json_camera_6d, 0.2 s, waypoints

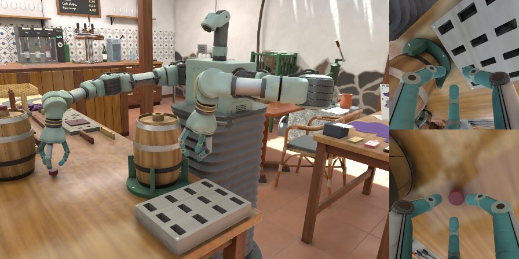R -561 133 1151, -13 97 21, 94 19 -29, 46, tips 0 -32 146, 27 15 147, -27 15 146. L 1 75 936, -19 86 47, 62 48 -62, 34, tips 0 25 147, 21 -12 147, -21 -12 147. Base. Camera 545, 3 -95 -30
{"right": {"position": [-0.561, 0.133, 1.151], "rotation": [0.320, -0.155, 0.935, 0.938, 0.192, -0.289], "gripper": 0.046, "thumb": [0.000, -0.032, 0.146], "index": [0.027, 0.015, 0.147], "middle": [-0.027, 0.015, 0.146]}, "left": {"position": [0.001, 0.075, 0.936], "rotation": [0.761, -0.172, 0.626, 0.621, 0.475, -0.623], "gripper": 0.034, "thumb": [0.000, 0.025, 0.147], "index": [0.021, -0.012, 0.147], "middle": [-0.021, -0.012, 0.147]}, "base": [0.000, 0.000, 0.000]}

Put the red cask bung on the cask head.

{"right": {"position": [-0.562, 0.158, 1.158], "rotation": [0.320, -0.154, 0.935, 0.938, 0.192, -0.289], "gripper": 0.048, "thumb": [0.000, -0.032, 0.146], "index": [0.027, 0.016, 0.147], "middle": [-0.028, 0.016, 0.146]}, "left": {"position": [0.001, 0.075, 0.937], "rotation": [0.761, -0.172, 0.626, 0.621, 0.475, -0.624], "gripper": 0.034, "thumb": [0.000, 0.025, 0.147], "index": [0.021, -0.013, 0.146], "middle": [-0.022, -0.013, 0.147]}, "base": [0.000, 0.000, 0.000]}
